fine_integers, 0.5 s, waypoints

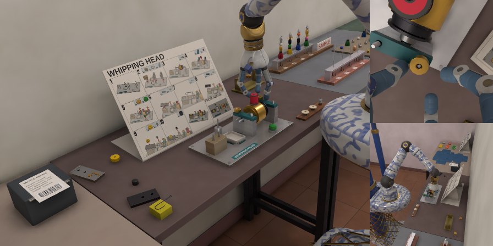R 437 105 90, -2 -5 -100, 100 -9 -1, 42, tips 0 -40 151, 21 9 146, -21 12 146. Base. Camera -260 1056 581, 67 -60 -45, -70 -71 -9
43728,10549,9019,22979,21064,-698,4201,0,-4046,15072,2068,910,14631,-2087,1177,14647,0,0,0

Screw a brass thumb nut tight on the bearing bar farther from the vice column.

42314,10953,8827,23374,20657,-535,2661,0,-1724,14420,2031,1118,14675,-2065,1153,14636,39,106,22
